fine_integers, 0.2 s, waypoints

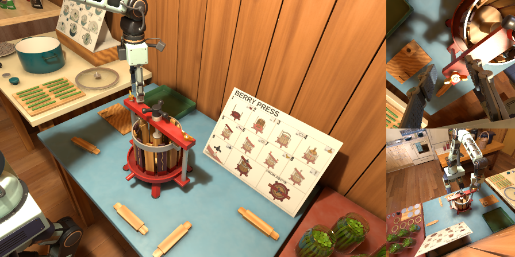R 521 56 284, -1 0 -100, -40 -92 1, 56. Base. Camera 79 -570 787, 58 48 -66, 68 -73 7
52133,5631,28401,30728,-6415,-202,5602,0,0,0

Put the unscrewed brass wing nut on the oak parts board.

50401,6078,28601,30584,-7084,-203,5603,-1,1,0
